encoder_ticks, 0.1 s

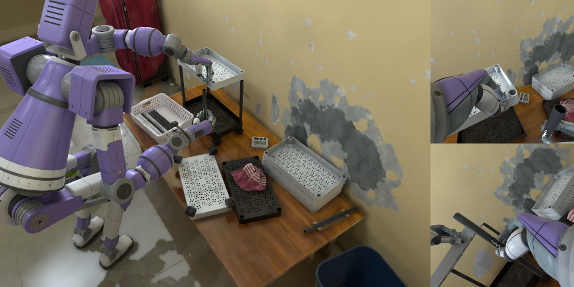R joints 17 14 10 117 -43 -5 149, 531 -288 259, 87 49 -2, 49 -87 0, 10, tips 15 35 124, 22 59 125, 4 60 125, -12 60 121. L joints 131 -3 -91 68 67 -47 61, 626 -245 352, -12 -35 -93, -90 43 -5, 0, tips 15 -37 124, 21 -49 125, 4 -49 124, -12 -48 120. Torso joints 128. Base. Camera -369 -972 1164, 59 42 -69, 56 -83 -3
2243,2203,2165,3376,1557,1987,3746,10,15,35,124,22,59,125,4,60,125,-12,60,121,3536,2010,1011,2821,2815,1514,2739,0,15,-37,124,21,-49,125,4,-49,124,-12,-48,120,128,0,0,2048

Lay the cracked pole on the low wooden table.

2224,2266,2156,3371,1551,2025,3725,0,16,61,113,20,43,119,4,53,122,-12,57,120,3536,2010,1011,2821,2815,1514,2738,0,18,-67,110,18,-26,113,4,-46,123,-11,-44,118,128,0,0,2048
